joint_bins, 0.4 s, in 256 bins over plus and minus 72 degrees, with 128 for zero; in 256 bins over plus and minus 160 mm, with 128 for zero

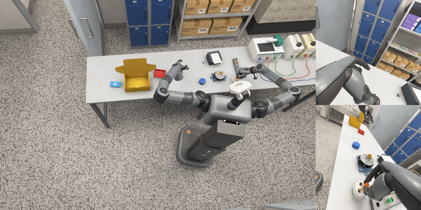R joints 70 77 -94 92 -42 43 113, 529 -186 991, -10 4 -99, 35 94 0, 0, tips 16 35 123, 24 56 124, 6 44 63, -13 42 57. L joints 77 125 -97 132 -138 18 -46, 490 344 1099, 55 -59 -59, -67 -74 11, 53, tips 17 1 123, 28 -93 125, 6 -44 75, -13 -40 67. Torso joints 739. Base. Camera -555 451 2639, 38 3 -93, 17 -98 3

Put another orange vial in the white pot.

127 127 128 128 128 127 128 0 128 128 128 128 128 128 128 128 128 128 128 128 128 128 128 128 128 128 128 141 128 128 128 128 128 128 128 128 128 128 128 128 128 128 128 128
